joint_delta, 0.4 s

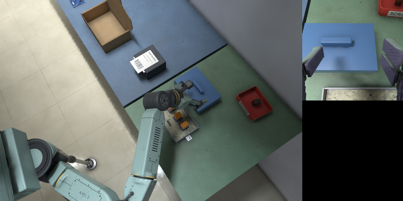R joints 60 104 -82 113 -111 63 57, 845 9 121, 72 8 -69, 11 -99 0, 90. Torso joints 538. Base. Camera 583 -269 992, 9 36 -93, 90 -43 -8

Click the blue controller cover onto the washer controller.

R404495468419469499515500
